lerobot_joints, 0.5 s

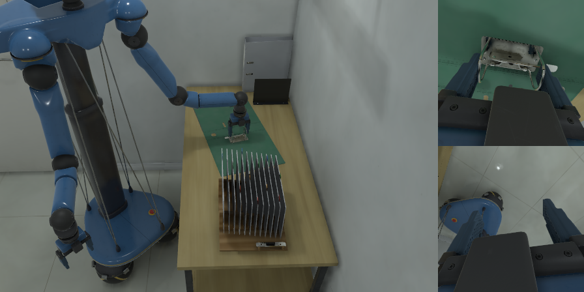R joints 31 14 89 0 -104 -31, 459 -442 894, 0 0 -100, 0 -100 0, 94. L joints 50 21 68 0 -89 -81, 387 584 828, -1 0 -100, -52 -85 0, 87. Torso joints 757. Base. Camera 1364 -660 2155, -50 55 -67, 74 67 1
{"right_j1.pos": 30.9, "right_j2.pos": 14.1, "right_j3.pos": 89.4, "right_j4.pos": 0.0, "right_j5.pos": -103.5, "right_j6.pos": -30.9, "right_grip.pos": 100, "left_j1.pos": 50.1, "left_j2.pos": 20.9, "left_j3.pos": 67.8, "left_j4.pos": -0.2, "left_j5.pos": -89.0, "left_j6.pos": -81.4, "left_grip.pos": 93, "t1.pos": 757.3, "forward.pos": 0.0, "left.pos": 0.0, "turn_left.pos": 0.0}

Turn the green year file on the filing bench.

{"right_j1.pos": 30.9, "right_j2.pos": 14.1, "right_j3.pos": 89.4, "right_j4.pos": 0.0, "right_j5.pos": -103.5, "right_j6.pos": -30.9, "right_grip.pos": 100, "left_j1.pos": 50.1, "left_j2.pos": 20.6, "left_j3.pos": 68.5, "left_j4.pos": -0.1, "left_j5.pos": -88.9, "left_j6.pos": -81.0, "left_grip.pos": 100, "t1.pos": 757.3, "forward.pos": 0.1, "left.pos": 0.0, "turn_left.pos": 0.0}
